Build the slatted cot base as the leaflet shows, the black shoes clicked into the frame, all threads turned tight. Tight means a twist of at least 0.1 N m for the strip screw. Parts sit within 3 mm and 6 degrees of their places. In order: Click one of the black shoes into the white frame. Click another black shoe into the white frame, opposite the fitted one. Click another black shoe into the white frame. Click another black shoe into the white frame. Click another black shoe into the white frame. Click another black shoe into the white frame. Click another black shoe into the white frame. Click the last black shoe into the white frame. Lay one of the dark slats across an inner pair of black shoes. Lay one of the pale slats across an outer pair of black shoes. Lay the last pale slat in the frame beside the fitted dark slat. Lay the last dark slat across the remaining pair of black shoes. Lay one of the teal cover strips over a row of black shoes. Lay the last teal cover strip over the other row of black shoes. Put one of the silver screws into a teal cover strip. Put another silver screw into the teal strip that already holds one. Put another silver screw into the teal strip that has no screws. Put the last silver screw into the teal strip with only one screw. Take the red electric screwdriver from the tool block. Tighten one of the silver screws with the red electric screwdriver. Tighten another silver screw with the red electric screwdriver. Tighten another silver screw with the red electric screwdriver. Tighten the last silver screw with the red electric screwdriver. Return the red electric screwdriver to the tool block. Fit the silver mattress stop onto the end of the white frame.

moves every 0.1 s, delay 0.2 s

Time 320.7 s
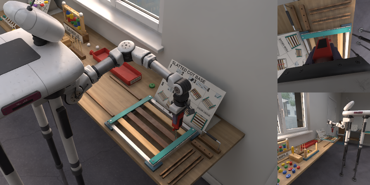C542 R547767486501600500429501430042e484701550

R454503461499502501500
R458507464499502501500
R464509469500502501500
R474508477
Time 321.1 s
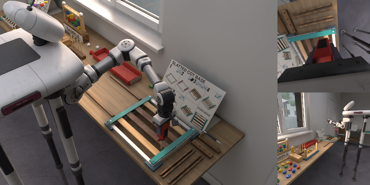C542 R527768470500600500427500432042e484698549

R483506486500501500500
R491503493
hold
hold
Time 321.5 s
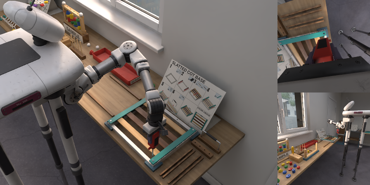C542 R517771461500600500426500433042e487698545

hold
R503502498
R505505496
R504506496
R503505498
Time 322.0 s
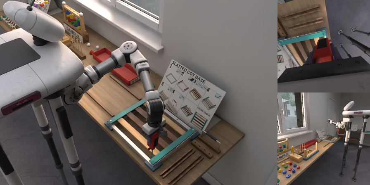C542 R518772460500600500426500433042e487699544

R501505499
R500505500
R500506500
R500507500499500500500
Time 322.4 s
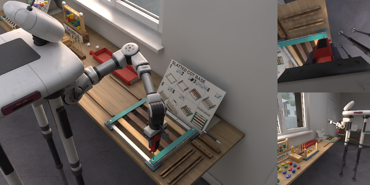C542 R519775459500600500426500433042e489700543

hold
R500508500
hold
R500508500
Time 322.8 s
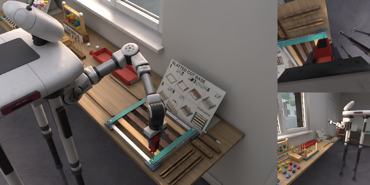C542 R519775459500600500426500433042e489700543

R500509500
hold
hold
R500509500
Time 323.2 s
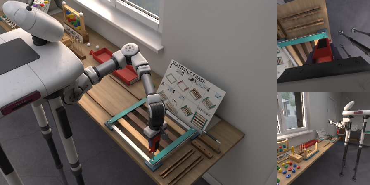C542 R519775459500600500426500433042e489701543

R500509500
R500509500
R500509500
R500509500
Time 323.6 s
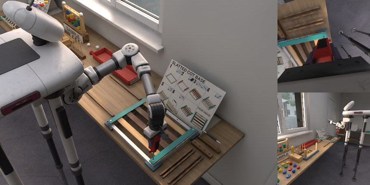C542 R519776459500600500426500433042e489701543

R500509500
R500510500
hold
hold
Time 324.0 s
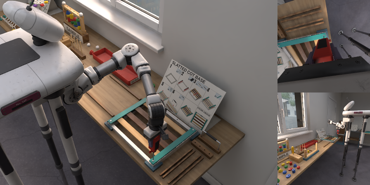C542 R519776459500600500426500433042e489701543

hold
hold
hold
hold
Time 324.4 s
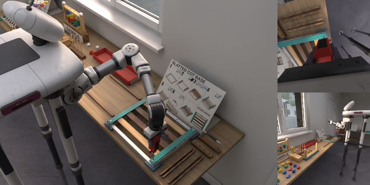C542 R519776459500600500426500433042e489701543

hold
hold
hold
hold
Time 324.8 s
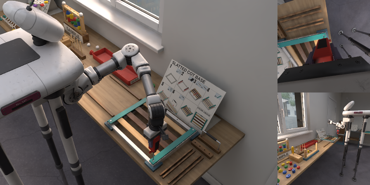C542 R519776459500600500426500433042e489701543

hold
hold
hold
hold
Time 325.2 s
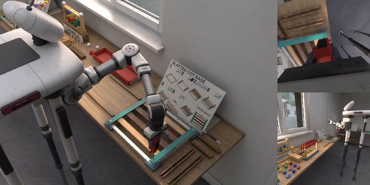C542 R519776459500600500426500433042e489701543

hold
hold
hold
hold
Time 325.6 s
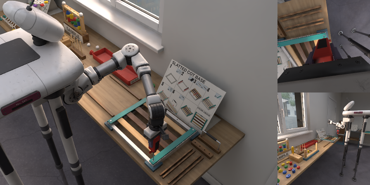C542 R519776459500600500427500432042e489701543

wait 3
R500503500
R500499500
R500498500499501500500
R500498499499499500500
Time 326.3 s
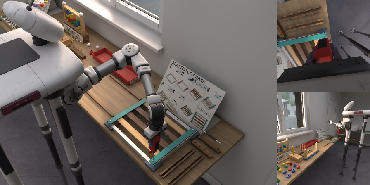C542 R519776459500600500427500432042e489701543

R500498499499496500500
R500498499499493500500
R500497500
R500497500499498500500
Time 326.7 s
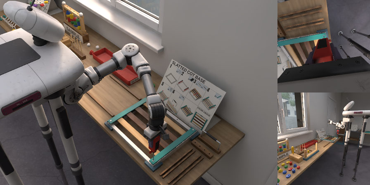C542 R519776459500600500429500430042e489701543

R500496500
R500495500
hold
R500498500
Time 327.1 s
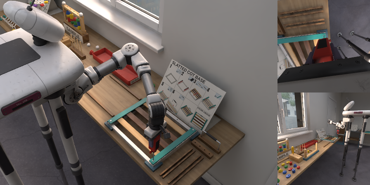C542 R519775459500600499432499426042e489700543

hold
hold
R499496500
R499491501501499500500
R498486504
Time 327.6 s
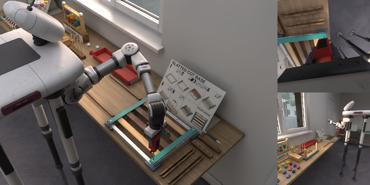C542 R519774459500600499432499426042e489700543

R495482510500498500500
R487484526499495501500
R481487541499492502500
R476491550499490502500
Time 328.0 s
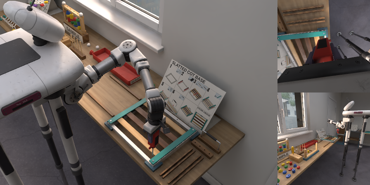C542 R517768462500600499434499425042e486697545

R474493553500490502500e453499542
R474493553500490503500
R474493554500490504500
R474494555501490503500
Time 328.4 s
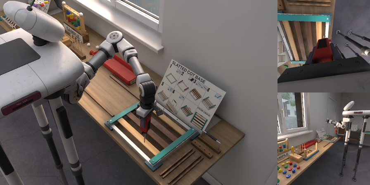C542 R507764484498600498446497416042e469695562

R474494554501489503500
R473494554501489503500
R473494554500490503500
R473494554501490503500
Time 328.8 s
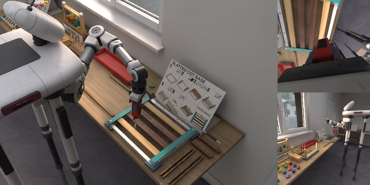C542 R495762508494600497460495408042e444694576

R473494553501490502500
R472494553502490501500
R470495553502490500500
R468495552503490500500
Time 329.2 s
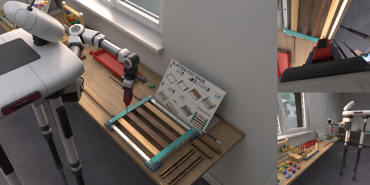C542 R483759531492600497475495403042e416695581

R467495550504490499500
R469496545504490498500
R472497538504491497500
R479498528503494498500
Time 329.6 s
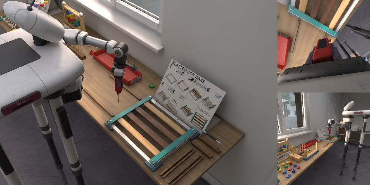C542 R467757555494600500491500400042e383697575

R487498518502496499500
R494499509
R498499503
hold
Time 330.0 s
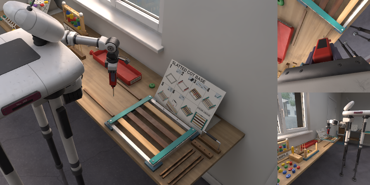C542 R461757563496600503498503400042e374698571

hold
B500501500
B500504500
B500509500
B500513500
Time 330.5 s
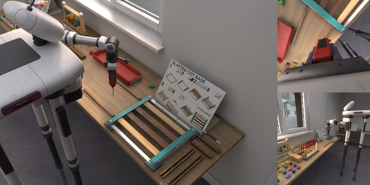C542 R460757564496600503498503400042e373698571

B501517500
B501521500
B501525500
B501528501
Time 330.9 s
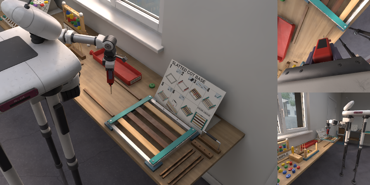C542 R457757568496600503498503400042e370698575

B501531501
B501534500
B501537500
B501539500
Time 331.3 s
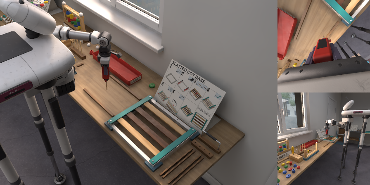C542 R448757578496600503498503400042e362698584

B501541500
B501543500
B501543501
B501543501
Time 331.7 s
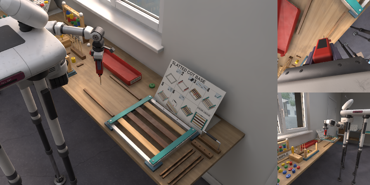C542 R437757591496600503498503400042e351698597

B501544500
B502544500
B502542500
B501541501
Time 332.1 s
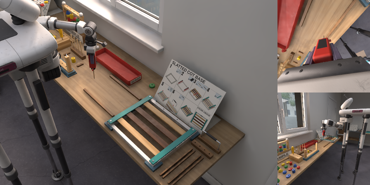C542 R424757606496600503499503400042e338698611

B501539501
B501537500
B501535500
B501532500
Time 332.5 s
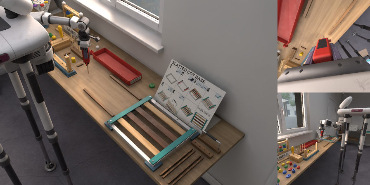C542 R412757620496600503499503400042e326698625

B501529500
B501525500
B500522500
B500518500
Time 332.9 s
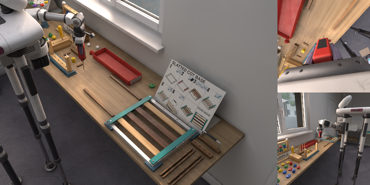C542 R404757630496600503499503400042e317698636

B500513500
B501509501
B501505500
hold
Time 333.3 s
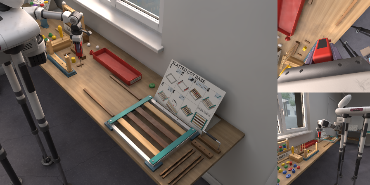C542 R399757636496600503499503400042e312698642

hold
hold
hold
hold
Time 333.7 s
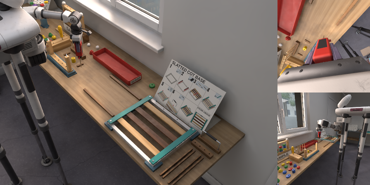C542 R399757636496600503499503400042e311698643

R493499510500498500500
R486498521500496499500
R478497533500493498500
R472497542501491498500
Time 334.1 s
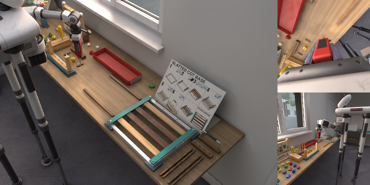C542 R397757639496600503501503400042e310698642

R468497548501491499500
R466498550500491499500
R464499549500490499500
R463500549500489499500
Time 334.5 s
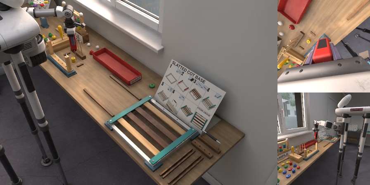C542 R382756660499600503515503401042e296702634

R463501549500490500500
R462502549500490500500
R462502548501490500500
R462502548501490499500
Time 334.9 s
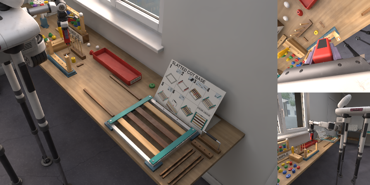C542 R368757679499600502529502404042e292704631

R463502549500490499500
R463502549500490500500
R463502548500490500500
R462502548500490500500
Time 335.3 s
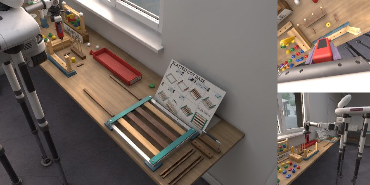C542 R349759702500600501545501411042e292707631

R462502548501491500500
R463504547501491500500
R465505541500491500500
R470506534500493501500
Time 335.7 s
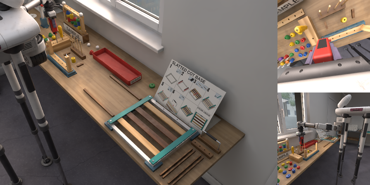C542 R333761720501600501556500417042e297708636

R477506524500495501500
R485504516501496501500
R493501508501498501500
R499499503
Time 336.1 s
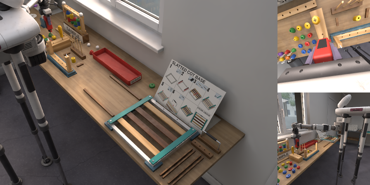C542 R321764733501600499564499423042e307710643

hold
hold
hold
hold
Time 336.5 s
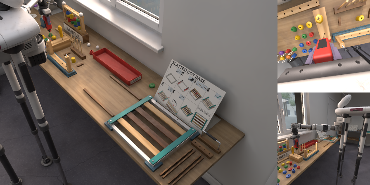C542 R320764734500600500565500424042e309711645

R501498500
hold
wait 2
R504507499
R507514499
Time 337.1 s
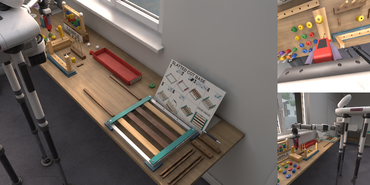C542 R320764734500600500565500424042e309711645

R505516499
R501513500
R500507500
hold
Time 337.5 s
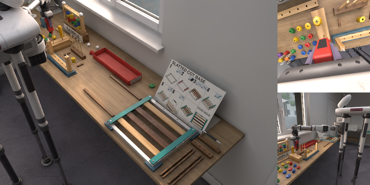C542 R322770734500600500565500424042e309713645

hold
R500499499
hold
hold
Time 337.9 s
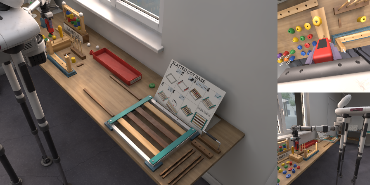C542 R322771734500600500565500424042e309714645

hold
hold
R500508500
R500518500
R500526501
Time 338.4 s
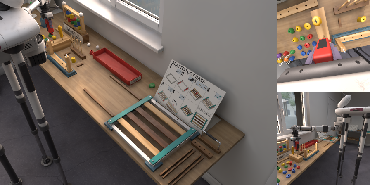C542 R322772734500600500565500424042e308714644

R500527501
R500522500
R501515500
R500507500
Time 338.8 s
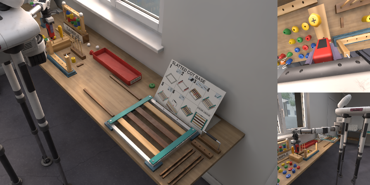C542 R322783734499600500565500424042e308719645

hold
hold
hold
R500499500
R500501500500500499516
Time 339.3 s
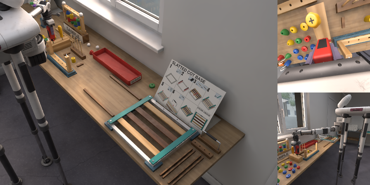C542 R322786734499600500564500424042e308721645

hold
hold
hold
hold
R500500500
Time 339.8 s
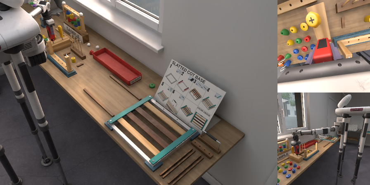C542 R322786734500600500565500424047e308722645

hold
hold
R500488500
R500475500
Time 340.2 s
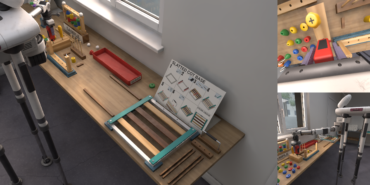C542 R322786734500600500564500424058e308722645

R500465500
R500463499
R500466499
R503472497500501500500
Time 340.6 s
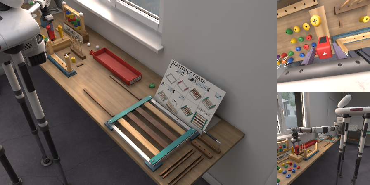C542 R322775734500600500565500424058e308717645

R516478486500504501500
R529483474501507501500
R538491466501509501500e477495483
R543499462500510501500e482502487
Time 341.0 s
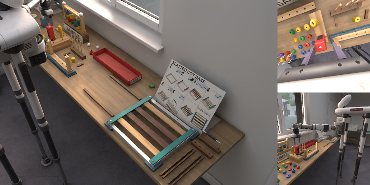C542 R327764730499600501561501421058e306710643

R545505460500510500500e486502490
R545507460499510500500
R544508460499510500500
R545509461499511499472
